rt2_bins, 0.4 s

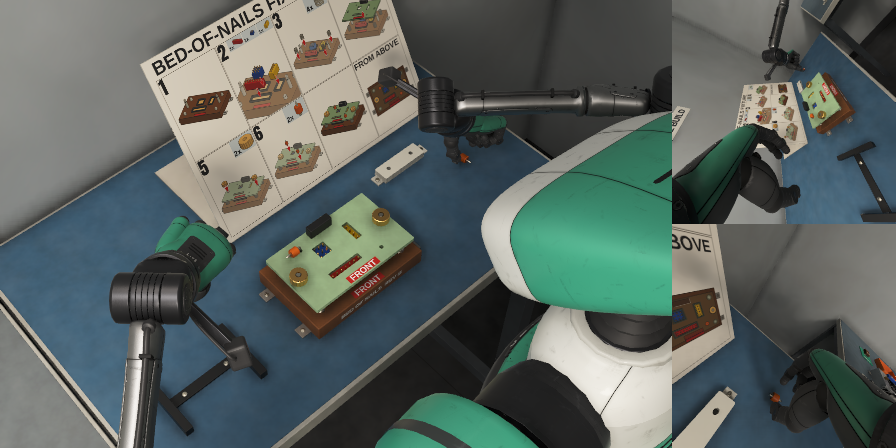R 449 -364 28, 0 -4 -100, 1 -100 4, 15, tips 15 25 124, 16 68 125, 6 43 73, -10 40 65, -22 39 59. L 463 163 218, 44 1 -90, -17 98 -7, 46, tips 15 -17 124, 24 -78 126, 6 -78 126, -10 -40 66, -22 -39 60. Camera -102 498 1156, 42 -43 -80, -73 -68 -1

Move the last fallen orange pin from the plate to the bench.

0 130 147 165 128 128 148 215 128 128 128 128 128 128 128 128 128 128 128 128 128 128 128 128 128 128 128 128 128 132 128 128 128 128 128 128 128 128 128 128 128 128 128 128 128
